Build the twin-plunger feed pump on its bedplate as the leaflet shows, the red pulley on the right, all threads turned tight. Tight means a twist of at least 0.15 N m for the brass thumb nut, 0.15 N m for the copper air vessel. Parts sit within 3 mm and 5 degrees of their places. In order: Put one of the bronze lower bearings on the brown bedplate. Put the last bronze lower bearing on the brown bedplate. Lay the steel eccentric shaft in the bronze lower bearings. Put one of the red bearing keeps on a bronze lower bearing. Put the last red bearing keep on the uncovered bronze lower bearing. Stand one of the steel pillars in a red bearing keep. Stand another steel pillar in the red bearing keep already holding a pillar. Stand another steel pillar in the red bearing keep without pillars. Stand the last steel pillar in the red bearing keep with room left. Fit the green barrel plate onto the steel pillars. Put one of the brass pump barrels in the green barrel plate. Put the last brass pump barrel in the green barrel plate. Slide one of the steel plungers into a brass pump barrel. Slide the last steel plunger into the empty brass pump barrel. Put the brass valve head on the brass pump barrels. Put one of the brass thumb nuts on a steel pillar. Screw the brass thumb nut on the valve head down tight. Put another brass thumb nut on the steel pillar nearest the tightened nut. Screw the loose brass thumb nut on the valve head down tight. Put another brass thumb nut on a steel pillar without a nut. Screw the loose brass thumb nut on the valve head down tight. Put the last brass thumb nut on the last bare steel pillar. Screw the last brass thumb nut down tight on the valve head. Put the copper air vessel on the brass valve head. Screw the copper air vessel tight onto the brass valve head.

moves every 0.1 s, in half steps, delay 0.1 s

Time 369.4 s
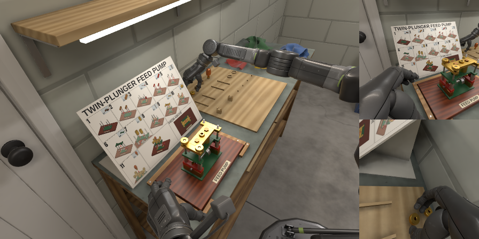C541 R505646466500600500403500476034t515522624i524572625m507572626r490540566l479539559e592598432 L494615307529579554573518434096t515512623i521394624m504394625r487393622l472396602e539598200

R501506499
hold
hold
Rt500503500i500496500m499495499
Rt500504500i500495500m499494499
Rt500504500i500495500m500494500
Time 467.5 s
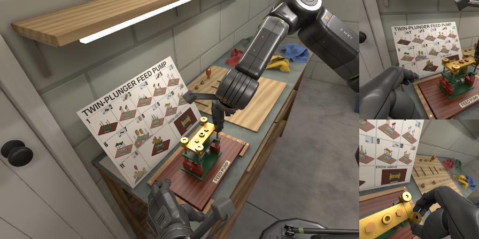C541 R522612367499600500511500599019t514530624i524564625m506563625r490542558l478541553e573541397 L494615306529579554573518434096t515512623i521394624m504394625r487393622l472396602e539598200

R501498501500558497500t505517495i499493498m500494498r500500499
Rr500501498l500501498
Rt504514496i499493498r500501498
R503498503500500500500r500501498
Rm500496498
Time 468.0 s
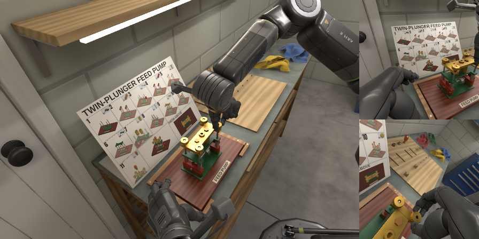C541 R522612366500600500545500589017t515531624i524563625m506562624r490542557l478541552e569541389 L494615307529579554573518434096t515512623i521394624m504394625r487393622l472396602e539597200

Rt504513496i499494498l500500499
Rt503510498i499496499m500498499
Rt501503500i500498500m500499500
Rt500499500i500501500m500501500l500500501
Ri500501500m500501500
Rt500499500i500502500m500502500
Rt501498500i500503500m500503500
Ri500502500
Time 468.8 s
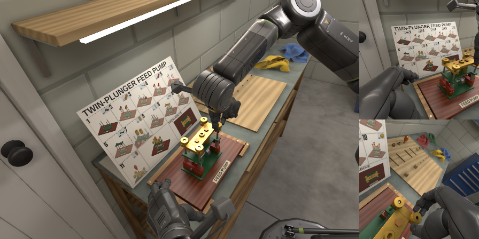C541 R522612367500600500545500589021t514528624i524565625m506564624r490543556l478542552e569541389 L494615307529579554573518434096t515512623i521394624m504394625r487393622l472396602e539597200

Rt501498499
Rm500501500r500499502l501500501
Rt500499500i500501500m500501501r500499504l501498503
R501498501500492500500m500502500r500499503l500499503
R501498501500454500500i500501500m500502500r500499506l501498503
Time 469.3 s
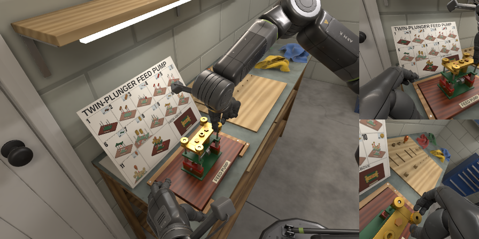C541 R522612367500600500544500590026t515526624i524567625m506567625r490542560l478540554e569541389 L494615307529579554573518434096t515512623i521394624m504394625r487393622l472396602e539597200

R503496503500410500500m500501500r500499505l501498503e533480533
R503496503499382501500r500499505l501499503
R503496503499374501500r500500502e555484564
R501498501500374500500r500500502l500500502
R503498500501374501500
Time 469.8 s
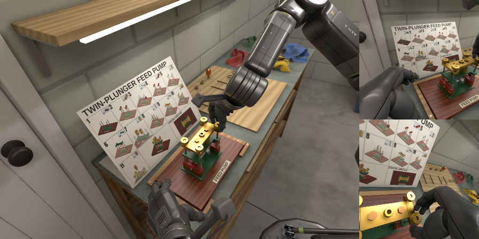C541 R522612367500600500468500595027t515526624i524568625m506568625r490540565l479539558e576538398 L494615307529579554573518434096t515512623i521394624m504394625r487393622l472396602e539598200

R503498500500374500500l500500501e569528599
R503498503499374501500
R503496503499378501500e575550593
R503500503499384501500
R501498501500392500500
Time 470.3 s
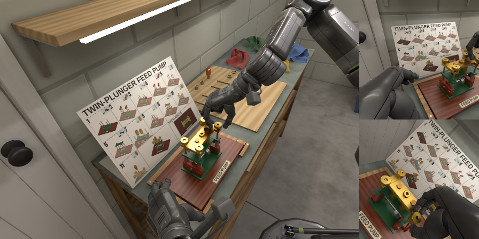C541 R522612367500600500402500521027t515526624i524568625m506568625r490540566l479539559e593545421 L494615307529579554573518434096t515512623i521394624m504394625r487393622l472396602e539598200

R500500503499404501500
R499498501499408501500
R499498501497410500500e498572528
R500498500499408499500e481588523
R501500501499404499500e464602513
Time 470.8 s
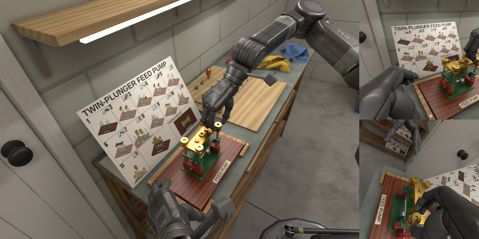C541 R522612367500600500422500438027t515526624i524568625m506568625r490540566l479539559e599564433 L494615307529579554573518434096t515512623i521394624m504394625r487393622l472396602e539598200

R501500501500394500500e445592495
R503498500500384500500
R504502498500376500500
R503496497499386501500e419516450
R500498497499428501500
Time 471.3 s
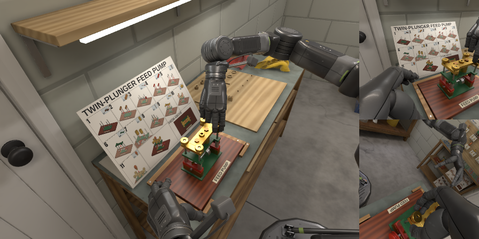C541 R522612367500600500494500400027t515526624i524568625m506568625r490540566l479539559e587577430 L494615307529579554573518434096t515512623i521394624m504394625r487393622l472396602e539598200

R501498499500470500500
hold
hold
Rt500501500
R501496501t500505500i500496500m500496500
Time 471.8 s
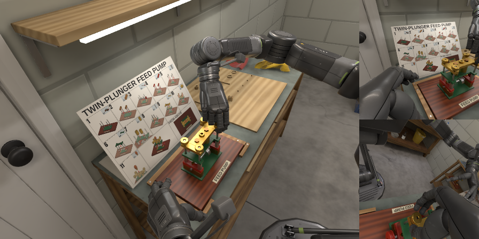C541 R522612367500600499516499401027t515526624i524568625m506568625r490540566l479539559e581578425 L494615307529579554573518434096t515512623i521394624m504394625r487393622l472396602e539598200

hold
R503496500501508501500t500504500i500496500m500496500
R503498500501548501500i500499500m501500500
R501498501500590500500t501508498i499497499m500498499r500500498l500501499e561488540
R503498503500612500500t502515495i499494498m500495498r500500497l501500497
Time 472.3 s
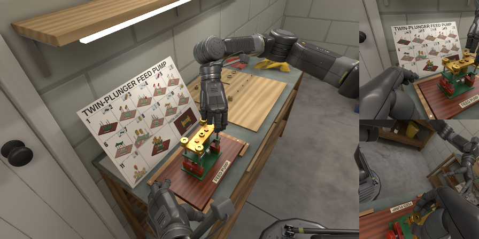C541 R521612367500600501488501401019t514530624i524564625m506564625r490540566l478539559e586577429 L494615307529579554573518434096t515512623i521394624m504394625r487393622l472396602e539598200

R504498501499614501500t503516495i499493498l501501497e572460534
R503498500499608501500t503515496i499491498m500494498r500500497
R501496499499602501500m500494498r500500497l501501498
R503498497499598501500t504514496i498490497r500500497l500500498e521454498
R503498497499598501500t504513496i498492497m500495498r500500497l500500498
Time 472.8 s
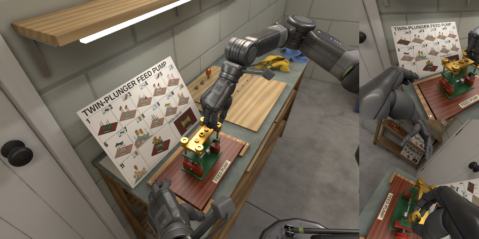C541 R522612367501600501421501439016t513532624i524564625m506562624r490540562l479540555e598570434 L494615307529579554573518434096t515512623i521394624m504394625r487393622l472396602e539597200

R501498499499598501500t504511497i499494498m500497499r500500497l500500498
R501498499500602500500t504508498i499496499m500499500l500501498e469440463
R501498499500612500500i499495499r500501497l500501498
R500498497503618500500
R499498499503624500500t503508498l500501499e419446417
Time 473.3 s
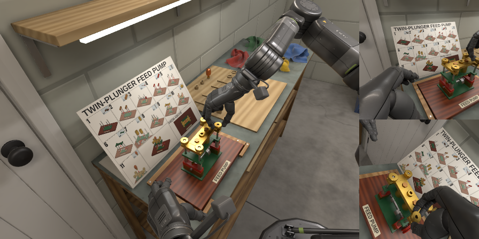C541 R522612367500600499402500520017t514531624i523564625m506562625r490541557l479541552e594557428 L494615307529579554573518434096t515512623i521394624m504394625r487393622l472396602e539597200

R500498500503628500500t503507498r499501499l500501499
R500498500503628500500i500496499e421462403
R500498500501628499500i500497499r499502499e432460397
R501498501501628499500t503510498e449448388
R501498501501630499500e461446386
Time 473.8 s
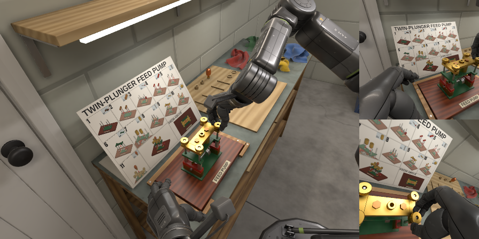C541 R522612367500600499478501597017t514530624i524563625m506562625r490543556l478542551e574544402 L494615307529579554573518434096t515512623i521394624m504394625r487393622l472396602e539598200

R501498501503628500500t503511497i499496499m500498499
R501496501503606500500e468500440
R503498503501562499500t503509498i499496499
R502498504500524500500
hold
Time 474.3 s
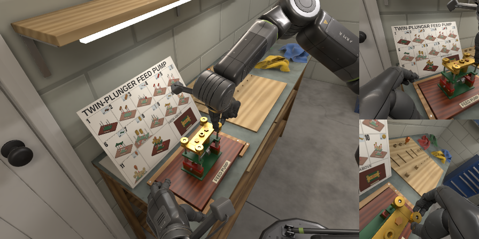C541 R522612366500600500545500589017t514530624i524563625m506563624r490543556l478542551e569542390 L494615307529579554573518434096t515512623i521394624m504394625r487393622l472396602e539597200

R503498503
Rt503507498i500497499m500498499
Rt501503500i500499500m500499500
Rt500499500i500501500m500501500
Rt500499500m500502500
R503498503t500499500i500502500m500502500
Rt500498500i500503500m500503500
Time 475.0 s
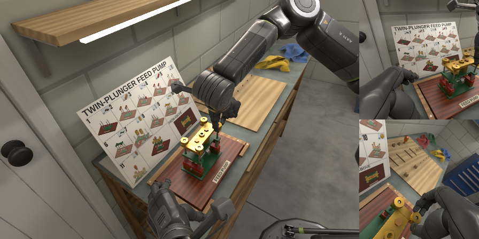C541 R522612367500600500545500589021t514528625i524564625m506564624r490543556l478542551e569542390 L494615307529579554573518434096t515512623i521394624m504394625r487393622l472396602e539597200

Rt500497500i500503500
hold
Rm500501500r500499502l500499501
Rt501500499i500501500r500498504l500498504
R501498501500496500500t501500500m500501501r501497505l501497504
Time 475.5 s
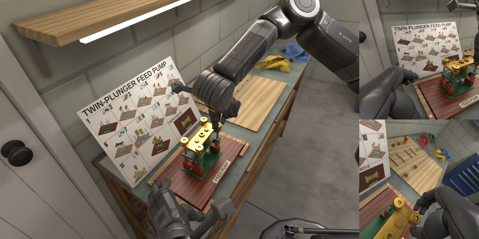C541 R522612367500600500545500589026t514525625i524567625m506567625r490542557l478541551e569542390 L494615307529579554573518434096t515512623i521394624m504394625r487393622l472396602e539597200

R501498501500458500500t501500500m500501501r500499506l501499505
R501498501500414500500
R504498501500382500500r500500504l500500503e545478549
R506496503500376500500r500500502
R503496503500374500500r500500502l500500502
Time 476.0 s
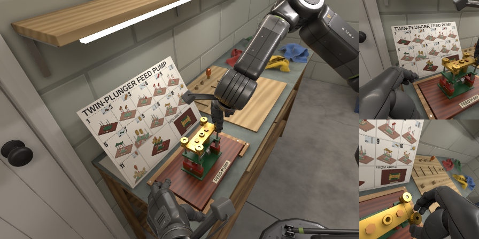C541 R522612367500600500491500600027t515525624i524568625m506568625r490540564l478539558e573539395 L494615307529579554573518434096t515512623i521394624m504394625r487393622l472396602e539597200

R501498501500374500500e566510591
R501498501500374500500
R503498500500374500500e576538600
R503498503499378501500
R503500503499384501500e570556583
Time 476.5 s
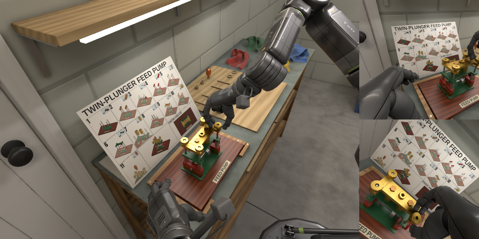C541 R522612367501600501405500532027t515525624i524568625m506568625r490541566l478539559e592545420 L494615307529579554573518434096t515512623i521394624m504394625r487393622l472396602e539598200

R502500504499392501500
R499498501499402501500
R500498500499408499500
R500498500499410499500
R500498500499410499500e487576523
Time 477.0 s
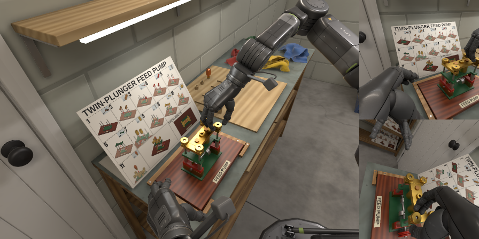C541 R522612367500600501409501459027t515525624i524568625m506568625r490541566l478539559e600556431 L494615307529579554573518434096t515512623i521394624m504394625r487393622l472396602e539598200

R500498500499408501500e468596517 Le499498501
R501500501500398500500e449602502
R503500503500388500500
R503500500499378499500
R503498497499382499500
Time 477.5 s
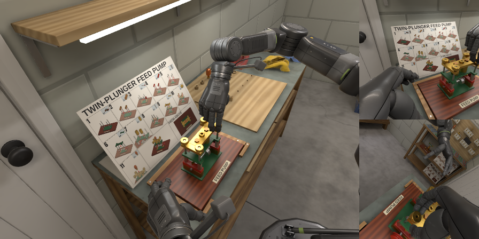C541 R522612367500600500479500402027t515525624i524568625m506568625r490541566l478539559e589577431 L494615307529579554573518434096t515512623i521394624m504394625r487393622l472396602e539597200

R501498496500418500500
R501498499500462500500
hold
hold
hold
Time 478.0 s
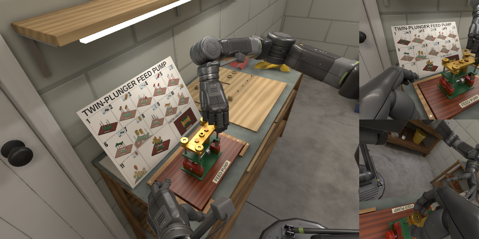C541 R522612367500600499516499401027t515525624i524568625m506568625r490541566l478539559e581579425 L494615307529579554573518434096t515512623i521394624m504394625r487393622l472396602e539597200

Rt500505500i500496500m500495500
R501500499
Rt500505500i500496500
R503498500501508501500t500504499m500498499l501500500
R503498500501548501500t501510497i499496499m500496498r500500498l501500498
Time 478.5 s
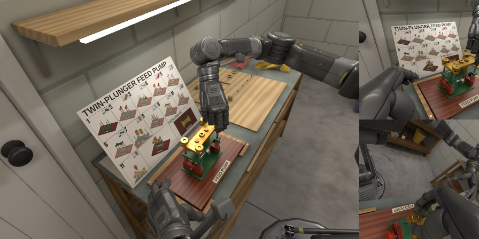C541 R522612367500600500515500401019t515529625i524564625m506564626r490541566l478539559e581579426 L494615307529579554573518434096t515512623i521394624m504394625r487393622l472396602e539597200

R501498501500590500500t502516495i499494498m499493497r500500497e564484543
R503498503500612500500t502514496m499495498l501500497
R503496500499614501500i499494498m500494498r500500497e574458535
R501496499499608501500i499493498r500500497l501500498
R501496499499602501500l500500498
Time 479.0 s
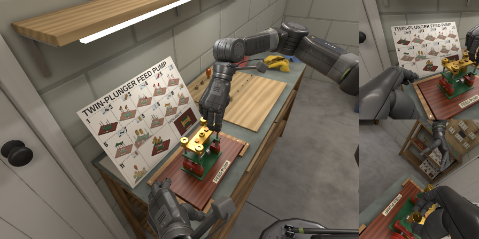C541 R522612367500600501438501422016t515531624i524563625m506562625r490540562l479539556e596572434 L494615307529579554573518434096t515512623i521394624m504394625r487393622l472396602e539597200

R501498499499600501500i499494498r500500497l500500498
R501496499499598501500t502511497i499495499m499495499l500500498e504456490
R501496499500598500500t502510497r500501497l500501498
R501498499500602500500i499496499m500496499l500501498e467442465
R500498500500612500500t501509498r500501498
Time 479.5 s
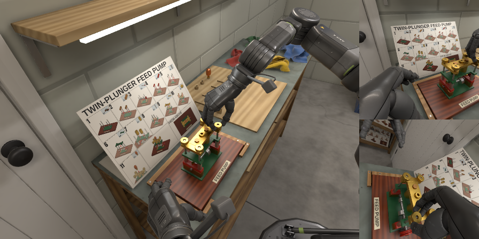C541 R522612367500600500400500492017t515531624i524563625m506562625r490541558l479540552e596562431 L494615307529579554573518434096t515512623i521394624m504394625r487393622l472396602e539597200

R501498501500620500500t501507498i499497499m500498499r500501498l500501499e432438432
R500498500501624499500
R500498500501626499500i500498499r499501500e418450409
R501498501501628499500t502508498
R503498500501628499500t503511498i500497500m500497499r500501500e436448392
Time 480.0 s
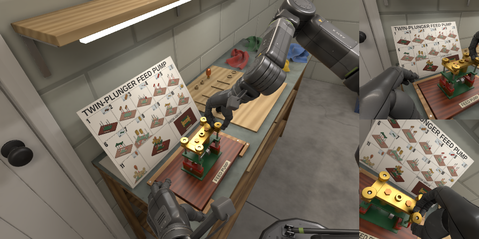C541 R522612367499600499439500579017t513530624i524562625m506562625r490542557l478541551e579550413 L494615307529579554573518434096t515512623i521394624m504394625r487393622l472396602e539597200

R503498500501630496500t504512497i499497499e450440383
R503496500501630499500t504512497i499496499m500496498r500501499e461444386
R503498503501630499500t504510498i499497499m500497499
R503498503501608499500t503509498e464508445
R503498503500564497500i499497499
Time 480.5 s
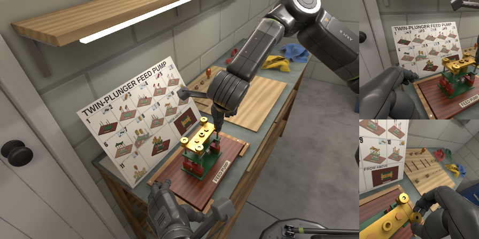C541 R522612367499600500536500593017t514530624i523563625m506562625r490543556l478541551e569543392 L494615306529579554573518434096t515512623i521394624m504394625r487393622l472396602e539597200

Rt503508498i500498499m500498499
R504498501t503507498
Rr500500501
Rt503506499i500499500
Rt501502500m500499500r500499500
Rt500499500i500501500m500501500r500500499
Rt500499500
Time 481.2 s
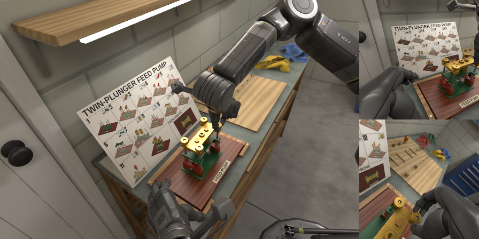C541 R522612367499600501545500589019t514529625i524563625m506563625r490542557l478541551e568543391 L494615307529579554573518434096t515512623i521394624m504394625r487393622l472396602e539597200

Rt500499500i500502500m500502500
Rt500498500i500503500m500503500
Rt500497500i500503500m500504500
Ri500501500
Rt501499500i500501500m500502500r500499502l500499502
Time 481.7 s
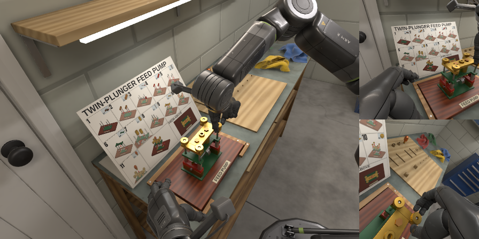C541 R522612367500600500545500589026t513525625i524566625m506567625r490543556l478541551e568543391 L494615307529579554573518434096t515512623i521394624m504394625r487393622l472396602e539597200

Ri500501501r500498506l501498505
R501498501500496500500t501500500i500502501m500501500r500498506l500499504
R503498503499458501500r500500502
R503498503499414501500r500499503l500500502e528484531
R504496501500382500500r500499503
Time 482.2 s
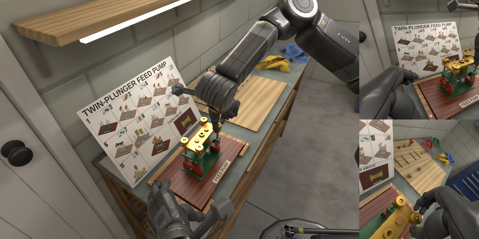C541 R522612367500600500522500598028t514525625i524568626m506568625r490541562l478540556e571542393 L494615307529579554573518434096t515512623i521394624m504394625r487393622l472396602e539597200

R504496501500374500500e551486563
R501498501500374500500r500500502l500500502
R500498503500374500500e566508588
R501500501500374500500
R501498501499374501500l501500501e578540599
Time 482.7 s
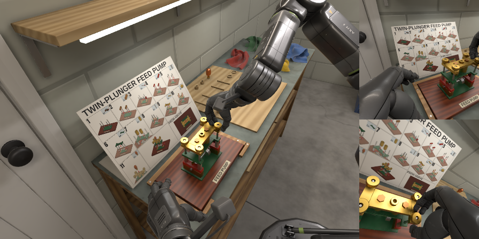C541 R522612367501600500426500567028t514525625i524568626m506568625r490540566l478540559e585542412 L494615307529579554573518434096t515512623i521394624m504394625r487393622l472396602e539597200

R501498501499380501500
R503498503499382501500
R501498501499390501500e555558564
R500498503499398501500
R500498503499406501500
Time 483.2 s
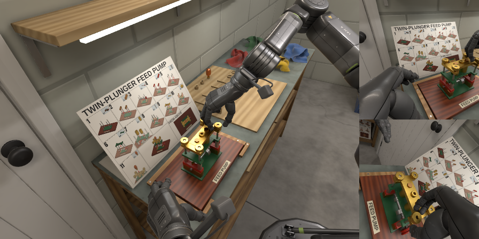C541 R522612367500600501401500487028t514525625i524568626m506568625r490540566l479539559e597552428 L494615307529579554573518434096t515512623i521394624m504394625r487393622l472396602e539597200

R499498501499410499500
R500498500499410499500e484578520
R500498500499406499500e467596513
R501502501499396499500e446604499
R501498501499386501500
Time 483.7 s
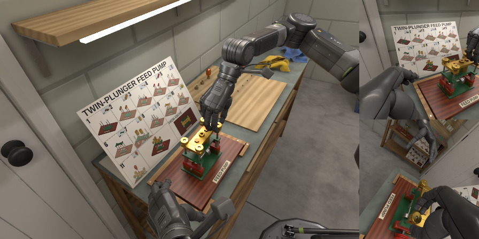C541 R522612367500600501438501422028t514525625i524568626m506568625r490540566l479539559e597568434 L494615307529579554573518434096t515512623i521394624m504394625r487393622l472396602e539598200

R504502498500378500500
R503498497499384501500
R501496496500424500500
R501498499500466500500
hold
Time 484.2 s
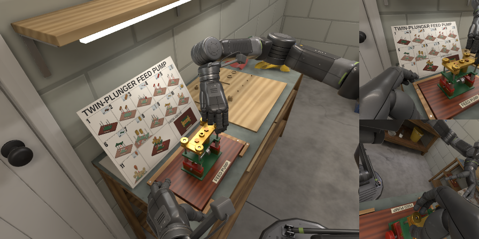C541 R522612366500600500515500401028t514525625i524568626m506568625r490540566l479539559e581580426 L494615307529579554573518434096t515512623i521394624m504394625r487393622l472396602e539597200

hold
Rt501501500i500498500
Rt501506500i500494500m500496500
Ri500495500
Rm500495500
